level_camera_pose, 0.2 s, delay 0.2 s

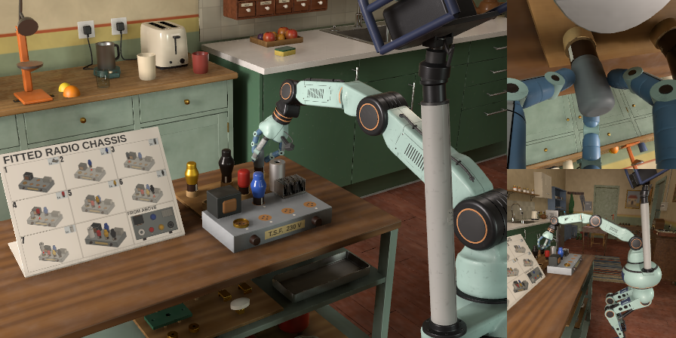R 21 768 1925, -42 88 21, -91 -41 -10, 37, tips 0 -27 146, 22 13 147, -24 13 146. Base. Camera 854, 0 39 92, 100 0 0
R505692731458588521409459490037t500500500i500500500m500500500 B500500500

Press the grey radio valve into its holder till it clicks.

R505691731458588521409459490015t500515494i481489490m518490492
